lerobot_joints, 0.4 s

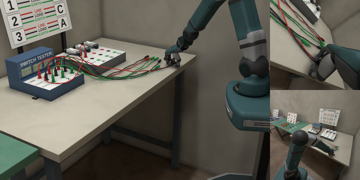R joints 50 18 126 -2 -11, 382 -374 -1, -7 -9 -99, 75 -66 1, 6, tips 18 31 107, 18 61 107, 7 44 74. Torso joints 477. Base. Camera 374 1338 667, 11 -90 -43, -99 -12 -1
{"j1.pos": 50.2, "j2.pos": 18.0, "j3.pos": 126.1, "j4.pos": -1.9, "j5.pos": -10.8, "grip.pos": 6, "thumb_x.pos": 17.7, "thumb_y.pos": 31.3, "thumb_z.pos": 106.6, "index_x.pos": 18.3, "index_y.pos": 60.5, "index_z.pos": 106.9, "middle_x.pos": 6.7, "middle_y.pos": 43.7, "middle_z.pos": 74.2, "t1.pos": 476.7, "forward.pos": 0.0, "left.pos": 0.0, "turn_left.pos": 0.0}

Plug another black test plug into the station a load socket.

{"j1.pos": 53.1, "j2.pos": 18.9, "j3.pos": 125.4, "j4.pos": -2.2, "j5.pos": -14.3, "grip.pos": 4, "thumb_x.pos": 17.8, "thumb_y.pos": 32.6, "thumb_z.pos": 106.6, "index_x.pos": 17.9, "index_y.pos": 61.6, "index_z.pos": 108.4, "middle_x.pos": 5.7, "middle_y.pos": 43.7, "middle_z.pos": 74.1, "t1.pos": 476.4, "forward.pos": 0.0, "left.pos": 0.0, "turn_left.pos": 0.0}
